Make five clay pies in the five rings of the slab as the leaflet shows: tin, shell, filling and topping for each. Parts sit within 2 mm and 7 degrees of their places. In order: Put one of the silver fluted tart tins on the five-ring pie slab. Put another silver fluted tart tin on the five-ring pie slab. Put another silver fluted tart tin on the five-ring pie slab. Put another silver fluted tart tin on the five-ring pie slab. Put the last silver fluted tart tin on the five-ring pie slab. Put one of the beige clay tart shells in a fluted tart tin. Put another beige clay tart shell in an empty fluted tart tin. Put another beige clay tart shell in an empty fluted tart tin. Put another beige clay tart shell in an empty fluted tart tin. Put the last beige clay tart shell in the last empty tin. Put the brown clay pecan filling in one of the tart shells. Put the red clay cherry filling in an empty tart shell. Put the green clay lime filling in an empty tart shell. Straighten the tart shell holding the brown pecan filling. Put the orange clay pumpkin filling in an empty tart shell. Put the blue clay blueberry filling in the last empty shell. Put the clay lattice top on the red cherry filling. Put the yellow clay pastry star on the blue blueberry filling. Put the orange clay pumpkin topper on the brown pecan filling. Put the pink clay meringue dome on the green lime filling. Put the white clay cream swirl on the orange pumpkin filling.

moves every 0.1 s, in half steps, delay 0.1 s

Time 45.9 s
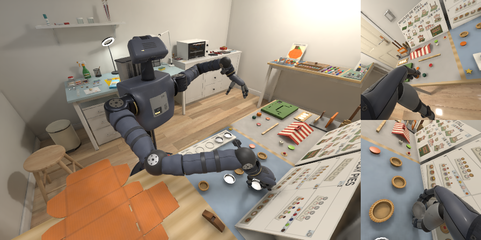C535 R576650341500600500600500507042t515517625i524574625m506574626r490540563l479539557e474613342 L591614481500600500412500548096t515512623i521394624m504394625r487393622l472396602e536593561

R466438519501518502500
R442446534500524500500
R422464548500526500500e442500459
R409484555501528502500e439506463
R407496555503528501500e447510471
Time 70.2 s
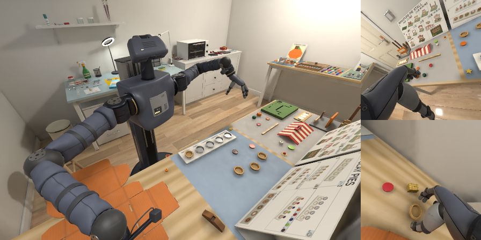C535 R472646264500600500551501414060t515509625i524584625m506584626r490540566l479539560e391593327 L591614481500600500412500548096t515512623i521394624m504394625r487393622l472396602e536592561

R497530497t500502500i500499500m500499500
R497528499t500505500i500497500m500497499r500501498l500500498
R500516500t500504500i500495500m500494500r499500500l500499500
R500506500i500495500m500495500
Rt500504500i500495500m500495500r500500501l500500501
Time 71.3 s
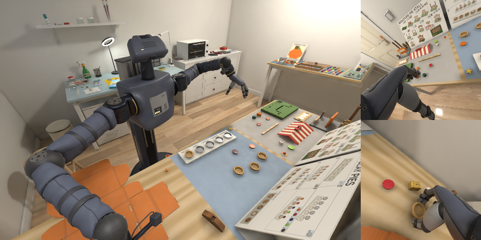C535 R472650264500600500551501414043t515517624i524575626m506575625r490540563l479539557e391594327 L591614481500600500412500548096t515512623i521394624m504394625r487393622l472396602e536592561

R506442515499494498500r500501498l500501498
R510434533500492500500
R522440560500490500500
R531458585501488502500
R535476596501486502500
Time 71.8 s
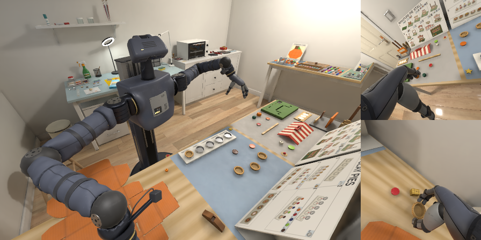C535 R476635273501600500556500417043t515517624i524574626m506575625r490541561l479540555e389592328 L591614481500600500412500548096t515512623i521394624m504394625r487393622l472396602e536592561

R536490600500486500500
R537498601500486500500
R538502603502488499500
R538502603502488499500
R537500601501486502500
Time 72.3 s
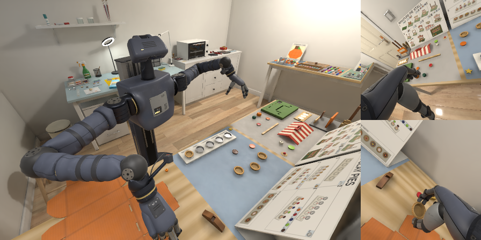C535 R486633300500600500566499425043t515517624i524574626m506575625r490541561l479540555e389592328 L591614481500600500412500548096t515512623i521394624m504394625r487393622l472396602e536592561

R537498601501486502500
R538500603502486499500
R538500603502486499500
R537500601500488500500e553470487 Le501500502
R537500601500488500500e559462487
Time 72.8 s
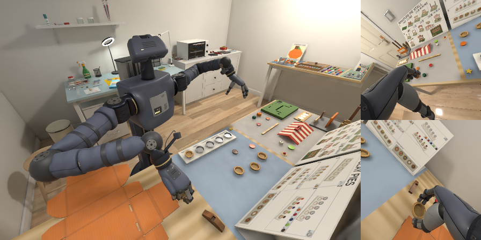C535 R496633327500600500575500434043t515517624i524574626m506575625r490541561l479540555e397592324 L591614481500600500412500548096t515512623i521394624m504394625r487393622l472396602e536592561

R537498601502486499500e569478490
R538500603503486501500
R537500601501488502500
R537500601500488500500
R538500603500486500500
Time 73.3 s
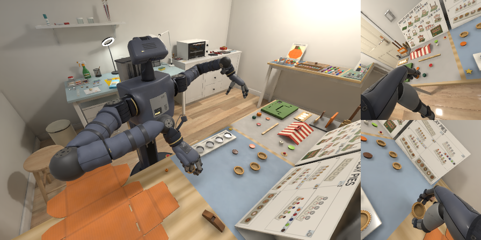C535 R507633354500600500582500442043t515517624i524574626m506575625r490541561l479540555e417586321 L591614480500600500412500548096t515512623i521394624m504394625r487393622l472396602e536593560

R538500603502486499500e605488513
R537500601502486499500e606486521
R537504601500486500500e608488528
R536510600500486500500e607496537
R532524586500488500500e592510537
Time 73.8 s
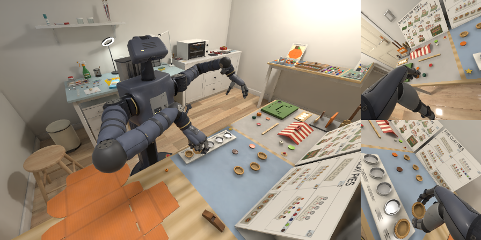C535 R518634381500600500589500453043t515517624i524574626m506575625r490541561l479540555e446584325 L591614481500600500412500548096t515512623i521394624m504394625r487393622l472396602e536593561

R523538568502490499500e569520530
R513546540502492499500
R506544515
R501534504
R500522500
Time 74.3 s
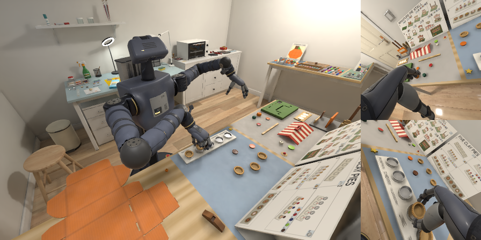C535 R522644393500600500591500460043t515517624i524574626m506575625r490541561l479540555e462588331 L591614481500600500412500548096t515512623i521394624m504394625r487393622l472396602e536593561

R500510500
hold
hold
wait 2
R498506501t500503500i500499500m500499500
R498510501t499500500i500499500m500499500
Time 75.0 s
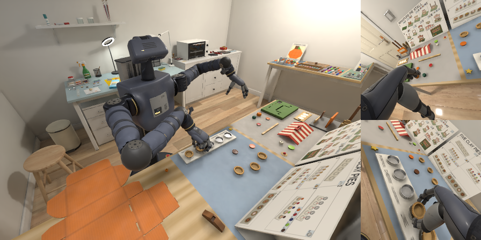C535 R522646393500600500591500460043t515517624i524574626m506575625r490541561l479540555e462591331 L591614481500600500412500548096t515512623i521394624m504394625r487393622l472396602e536593561

R498508501t500498500i500502500m500501500
Rt500497500i500503500m500503500
R498496501t500496500i500505500m500504500
R500488500t500493500i500509500m500508500r500500501l500500501
R502472499t500496500r500500502l500499502
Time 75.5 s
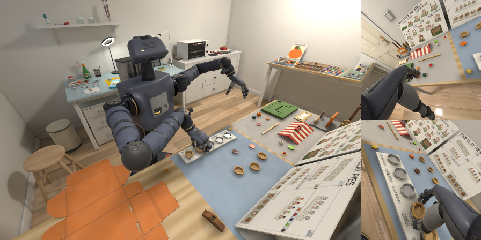C535 R522646393500600500591500460054t515511624i524580626m506580625r490541561l479541555e462591331 L591614481500600500412500548096t515512623i521394624m504394625r487393622l472396602e536593561

R507462495i500504500l500498503
R525458480500498500500r500500502
R546462464498496501500r500500502l500500502e488470496
R568474447r500500502
R582488438500496500500r500500502l501500501
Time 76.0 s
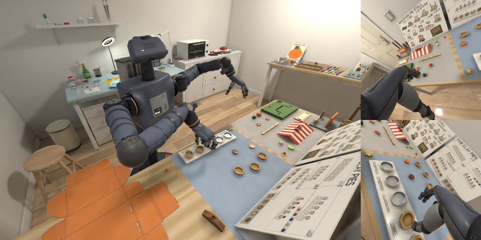C535 R529637388500600499592500461060t515509624i524584626m506584625r490541564l478539558e460586330 L591614481500600500412500548096t515512623i521394624m504394625r487393622l472396602e536593561

R587496436
R587500434499496498500
R585502437499496498500e516504509
R585504437e519504510
R577512442499498498500e524510514
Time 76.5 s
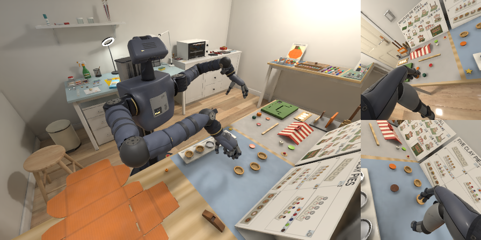C535 R552637370499600500593500464060t515509624i524584626m506584625r490541565l479539559e462587331 L591614481500600500412500548096t515512623i521394624m504394625r487393622l472396602e536593561

R565524451499496498500
R545534466
R527538480
R512532491
R504522499
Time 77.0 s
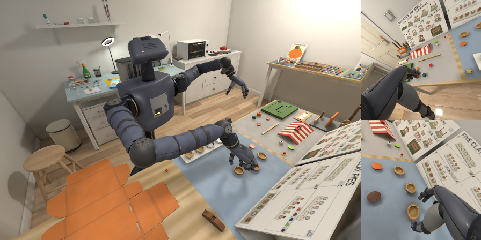C535 R564644360500600500594500466060t515509624i524584626m506584625r490541565l479539559e467591334 L591614481500600500412500548096t515512623i521394624m504394625r487393622l472396602e536594560

hold
R500504500
hold
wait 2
R498516501t500509500i500493500m500492500
R496530501502498499500t500503500i499500500m500499500
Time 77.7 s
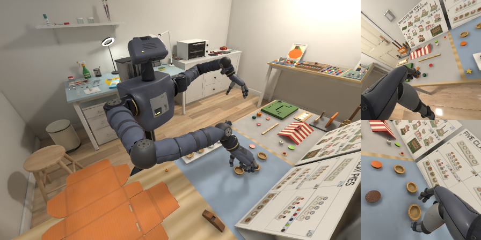C535 R565646360500600499594500466060t515509624i524584626m506584625r490541565l479539559e468593334 L591614481500600500412500548096t515512623i521394624m504394625r487393622l472396602e536594560

R498530501t500506500i499498500m500498500r500500498l500501499
R499518498t500504500i500495500m500495500r500499501l500500501
R500508500i500496500m500495500l500500501
Rt500504500i500495500m500495500
Rt500502499i500498499m500499499
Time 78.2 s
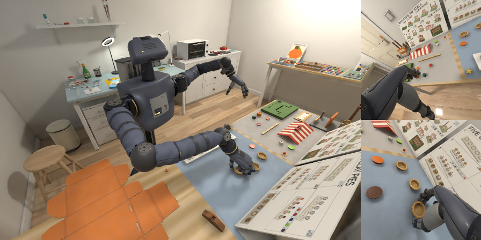C535 R564652360500600500594500467045t515517624i524578626m506577626r490540566l479539560e467596334 L591614481500600500412500548096t515512623i521394624m504394625r487393622l472396602e536594560

Rt500504499i500497499m500498499r500500498l500500498
R500494500r500500497
R500486500t500505500m500497500l501500497
R498472501r500500497e504476501
R497460503l500500498e499474498
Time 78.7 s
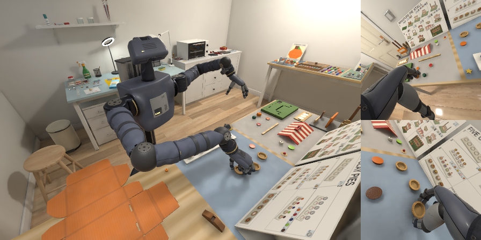C535 R564650360501600500594500467043t515518624i524576625m506576625r491540564l479539558e467596334 L591614481500600500412500548096t515512623i521394624m504394625r487393622l472396602e536594560

R488448519r500501498l500501498e497468499
R473446537e497470499
R458454560e495474498
R448470579r499501499l500501499e501480502
R441488588e507484506
